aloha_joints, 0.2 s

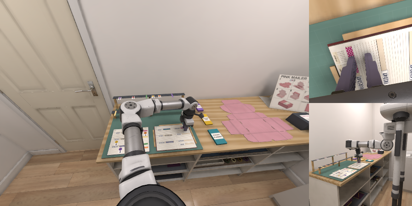R joints -18 91 100 93 87 80 14, 707 -257 867, -5 -1 -100, -100 -2 5, 16. Torso joints 674. Base. Camera 255 -6 1477, 78 -5 -63, -7 -100 0
[-0.315, 1.585, 1.746, 1.630, 1.517, 1.399, 0.250, 0.15, 0.674, 0.000, 0.000, 0.000]

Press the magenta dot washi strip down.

[-0.311, 1.576, 1.755, 1.622, 1.524, 1.390, 0.253, 0.15, 0.674, 0.000, 0.000, 0.000]
